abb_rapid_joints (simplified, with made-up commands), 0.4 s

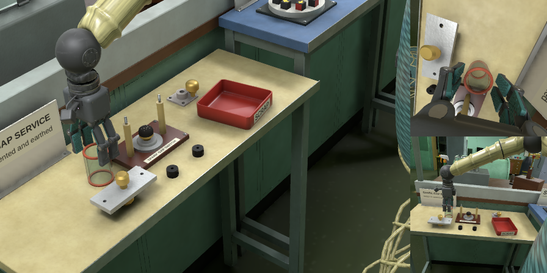R joints 106 -5 56 76 117 62 -8, 761 244 82, 0 1 -100, 97 -23 0, 67. Torso joints 678. Base. Camera 11 1174 918, 38 -72 -58, -90 -43 -6
MoveAbsJ [106.2,-4.7,56.3,75.8,117.1,61.7,-8.0], v10, fine, tool0;
g_MoveTo 67.1;
Set_torso [678.0];
Set_base [0.0,0.0,0.0];

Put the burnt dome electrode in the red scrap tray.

MoveAbsJ [111.3,0.5,58.1,82.6,118.1,63.5,-7.3], v200, fine, tool0;
g_MoveTo 49.1;
Set_base [0.2,0.0,0.0];
